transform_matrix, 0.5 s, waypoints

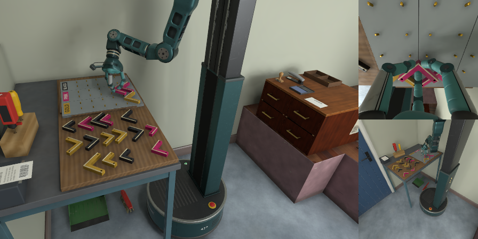R 384 -181 933, 1 1 -100, -50 -87 -1, 15, tips 0 -15 152, 14 8 151, -15 8 152. Base. Camera 559 945 1487, -37 -75 -55, -91 40 6
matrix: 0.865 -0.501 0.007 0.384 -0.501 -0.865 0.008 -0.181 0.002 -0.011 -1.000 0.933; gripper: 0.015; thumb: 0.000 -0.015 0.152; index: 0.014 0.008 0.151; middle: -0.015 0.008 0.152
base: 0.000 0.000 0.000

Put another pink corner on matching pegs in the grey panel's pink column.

matrix: 0.865 -0.501 0.002 0.384 -0.501 -0.865 -0.001 -0.240 0.002 0.000 -1.000 0.927; gripper: 0.001; thumb: 0.000 -0.002 0.146; index: -0.002 -0.001 0.143; middle: 0.004 -0.003 0.142
